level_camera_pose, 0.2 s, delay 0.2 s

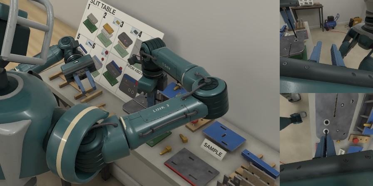R 40 912 1092, 0 100 0, 49 0 87, 4. L -171 905 1164, 42 23 -88, -90 23 -37, 26. Base. Camera 1070, 0 62 78, 100 0 0
R510728523500600500549500587004 L457726541542523412410523463026 B500500500

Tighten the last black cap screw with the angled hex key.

R510726523500600500516500599000
